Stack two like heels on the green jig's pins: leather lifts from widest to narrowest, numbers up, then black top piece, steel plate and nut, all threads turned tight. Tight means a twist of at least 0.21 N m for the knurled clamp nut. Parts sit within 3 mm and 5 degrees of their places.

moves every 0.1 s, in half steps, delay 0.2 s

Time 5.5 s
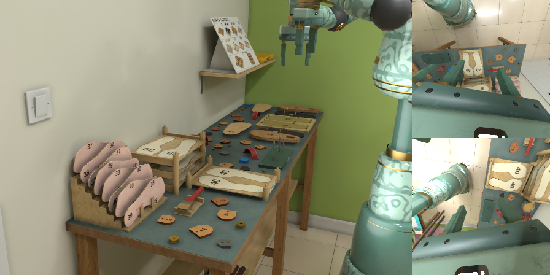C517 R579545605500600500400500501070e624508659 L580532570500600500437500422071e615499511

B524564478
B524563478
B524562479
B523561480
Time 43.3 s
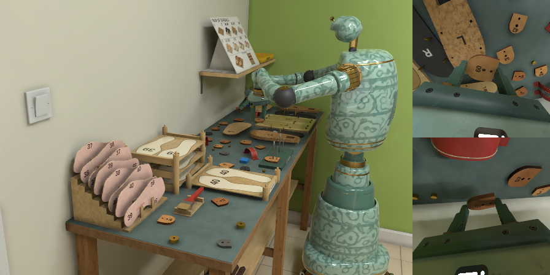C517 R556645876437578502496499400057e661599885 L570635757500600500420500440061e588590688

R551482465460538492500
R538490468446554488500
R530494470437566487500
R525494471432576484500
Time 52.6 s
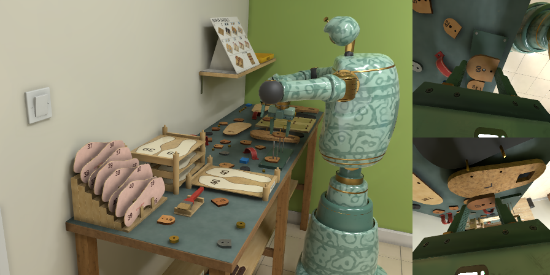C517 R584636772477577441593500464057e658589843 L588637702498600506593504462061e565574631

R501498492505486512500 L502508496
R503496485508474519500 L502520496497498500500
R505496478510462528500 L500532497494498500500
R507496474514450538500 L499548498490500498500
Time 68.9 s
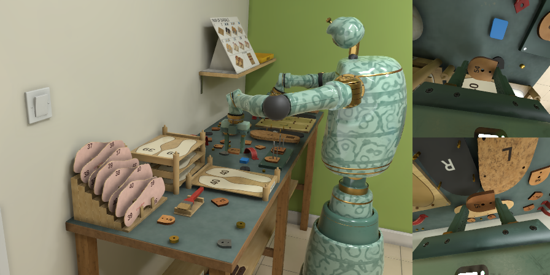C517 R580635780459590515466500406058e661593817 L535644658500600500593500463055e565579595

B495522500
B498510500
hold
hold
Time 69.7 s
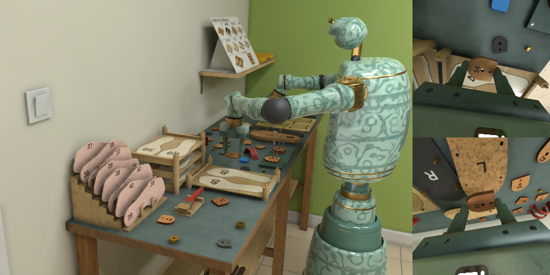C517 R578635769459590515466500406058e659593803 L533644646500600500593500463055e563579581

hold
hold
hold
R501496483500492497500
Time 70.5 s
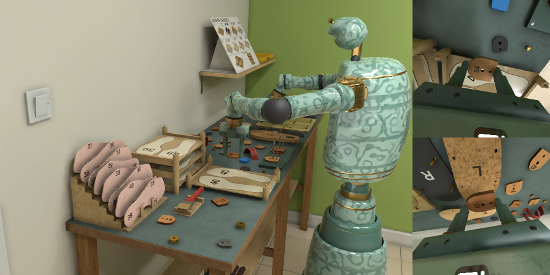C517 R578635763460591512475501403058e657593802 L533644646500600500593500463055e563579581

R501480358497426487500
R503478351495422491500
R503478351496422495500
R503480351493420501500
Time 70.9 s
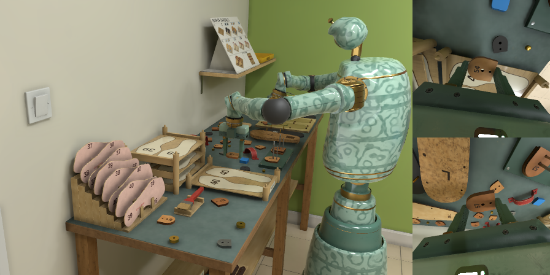C517 R578632740467594497515502401058e643593796 L533644646500600500593500463055e563579581

R503482351490422503500
R503484354488424507500e433536420
R501488361488430510500e443542417
R502494384486442512500e461542426
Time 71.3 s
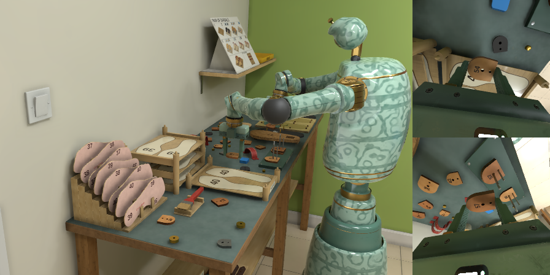C517 R579627706477594475571498430058e625595784 L533644646500600500593500463055e563579581

R502496412488456510500e475532442
R503498451492476506500e489520468
R500498482
hold
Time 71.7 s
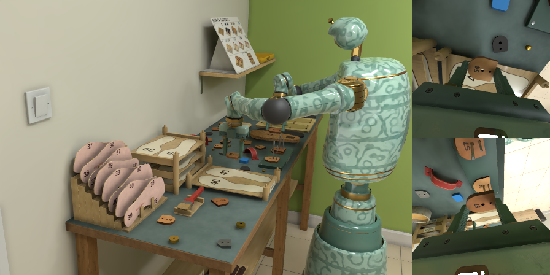C517 R579626684484590460592500462058e616603768 L533644646500600500593500463055e563579581

hold
R501500502500500500500
hold
R500502494
R496504485501500502500
R492510472505500503500
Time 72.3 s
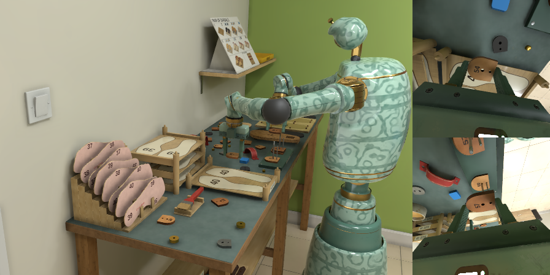C517 R579626683484590459593500463058e616604767 L533644646500600500593500463055e563579581

R489512462507500505500
R488514461507500505500
R490516466505500503500
R495516478503500503500
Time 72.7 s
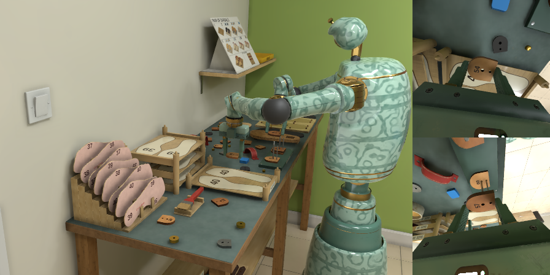C517 R578628678482591462593503463058e613604762 L533644646500600500593500463055e563579581

R498514491
R499512498
R500514500
R503516500
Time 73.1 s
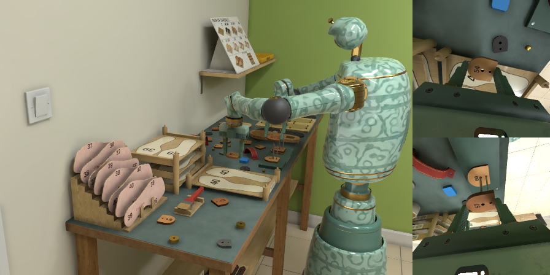C517 R576632673481591464593505463058e611605757 L533644646500600500593500463055e563579581

R503514500
R500510500
hold
hold
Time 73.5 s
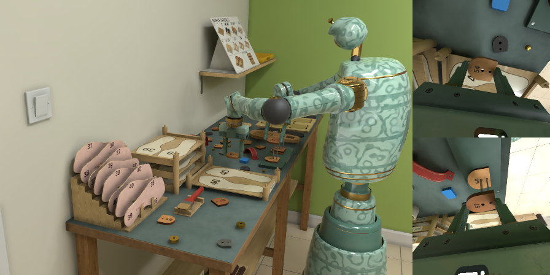C517 R576635673480591464593505463058e612607757 L533644646500600500593500463055e563579581

hold
R503502497
R505506496
R505518496
R502528499496502498500
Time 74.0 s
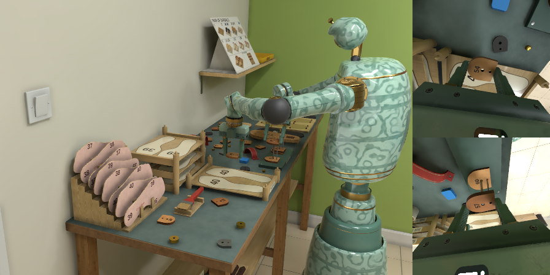C517 R576636673480591464593505463058e612608757 L533644646500600500593500463055e563579581

R500542500492500496500e530544501
R501550502488500495500e537552503
R501554502e534546500
R501552502
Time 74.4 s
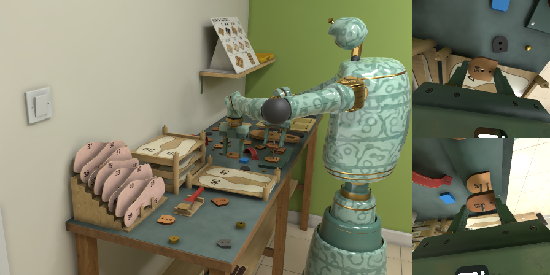C517 R576641673481590462593503463058e616613757 L533644646500600500593500463055e563579581

R500538500
R500526500500500500513
hold
R501504502
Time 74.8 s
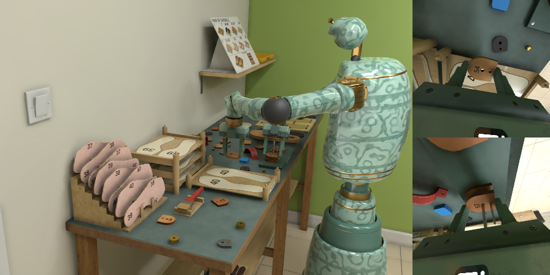C517 R576652673483589459593501463058e621620756 L533644646500600500593500463055e563579581

hold
hold
R502496499
R502490499
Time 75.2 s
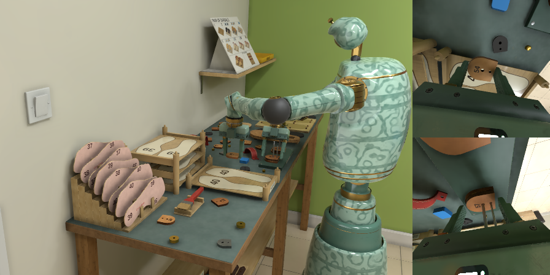C517 R576653673483589459593501463071e622621756 L533644646500600500593500463055e563579581

R500474500
R500456500
R500434500
R500418500
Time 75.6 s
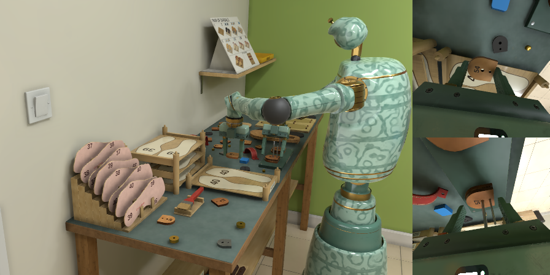C517 R576650673483589459593501463071e621620757 L533644646500600500593500463055e563579581

R500414506500506497500
R497424513501514492500e472448510
R492448528500528484500
R486472543499544477500
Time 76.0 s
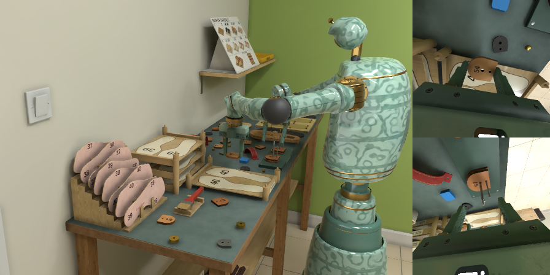C517 R576636674482589459592500461071e615610758 L533644646500600500593500463055e563579581

R482496559501560470500
R480510566500572466500
R478516571502580465500
R478516571503582466500 L503498500
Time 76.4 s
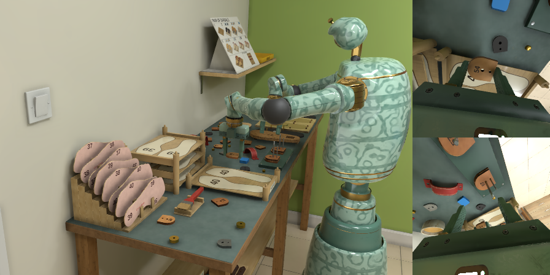C517 R573629684485592465571485431071e612601763 L533644646500600500593500463055e563579581

R480516572503584469500 L512494508
R480514572503586469497 L527488519
R480514572502588472500 L549476537
R478516571505588475500 L569466551
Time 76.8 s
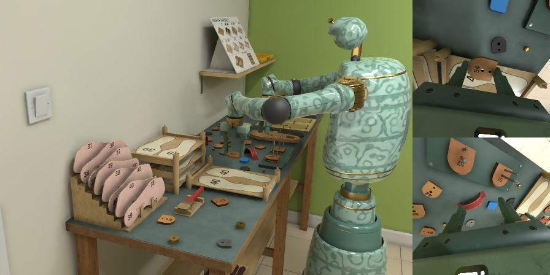C517 R568633698489596473515475404071e614595771 L534643647500600500593500463055e562579581

R478516571506588476500 L587460563
R480516572506588476500 L595456569
R478514573506590479500 L600456573
R478514573509590482500 L601458574
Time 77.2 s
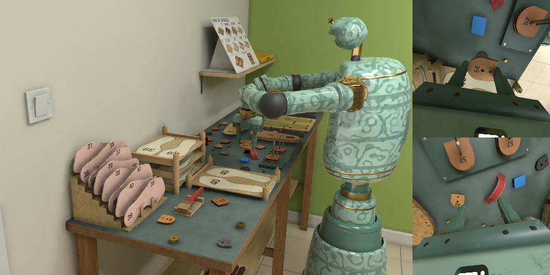C517 R563636713492598482451481415068e616589776 L549636658499600500593501463055e560575586

R478516573510590484500 L599468574
R478516573510588487500 L595476569
R477514572511586488500 L580486558
R481512568511582491500 L561494545
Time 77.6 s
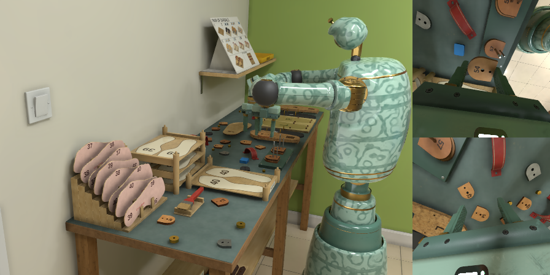C517 R558640729496600491408493462068e617584779 L569629674499600500593501463055e555568601

R484510555510570494500 L535498526
R488508542507554496500 L513498510
R492504522504530499500
hold
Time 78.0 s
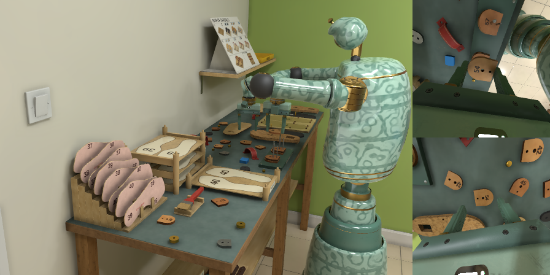C517 R554642742500600499401500516068e617581779 L580627681499600500593500463055e554565614

hold
hold
L498504491503502500500
L496510483504502502500
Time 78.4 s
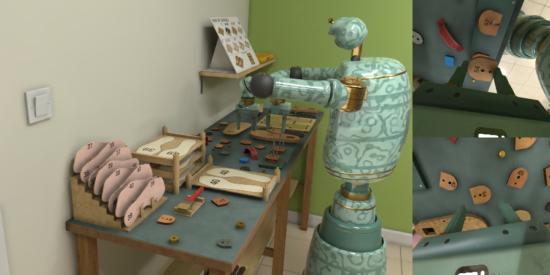C517 R554643744500600500403500524068e617580779 L580627681500600500593500463055e554565614

L494514474505500503500
L493516470507500502500
L492518472507500502500
L495518478505500503500
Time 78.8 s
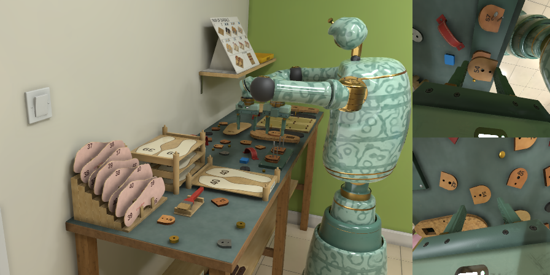C517 R554643744499600500403499524068e617580779 L578630678498600503593503463055e554567610

L498518488
L502516496
L500514500
L500514500
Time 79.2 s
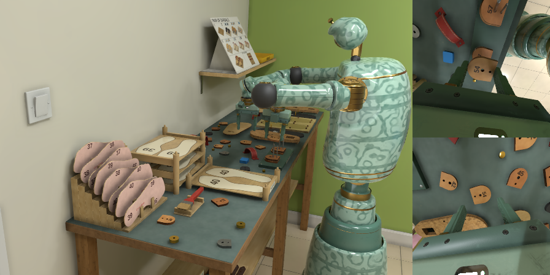C517 R554643744500600500403500524068e617580779 L577634674497600507593505463055e555571603

L500514500
L502514499
L502508499
hold
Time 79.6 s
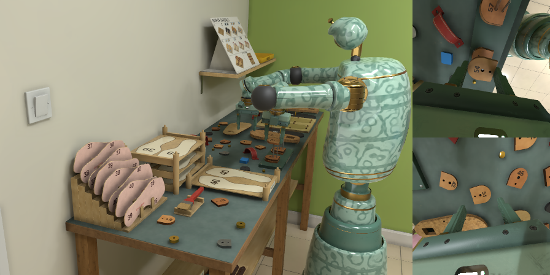C517 R554643744500600500403500524068e617580779 L577637674497600506593505463055e555573603

hold
R502508499 L502504499
R502520499 L502510496
R500536500 L502524496496500498500
R500548500 L502540499492500496500
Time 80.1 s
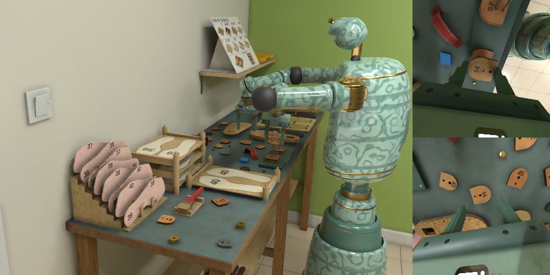C517 R554643744499600500403499524068e617580779 L577638674497600506593505463055e555574603

R500552497 L500556500491500495500
R500548497 L500560500492500496500
R500538500 L500548500494500500500
R503530500 L502534499497500500513
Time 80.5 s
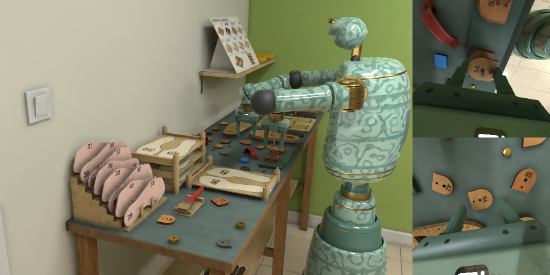C517 R554652743500600500403500524068e617586778 L577645674499600502593502463055e555579605

R500520500500500500500 L501516502
R502514499500498500460
R500506500500498500460 L500500500
R501502502500500500460
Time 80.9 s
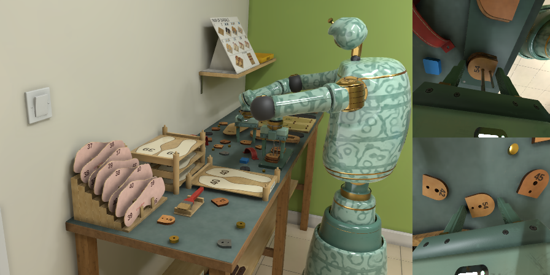C517 R554659743500600500403500524068e617590776 L577653674500600500593500463068e555584607

R503502500500502500490
R503502500500500500490
R503502500500500500490 L500496500
L500490500
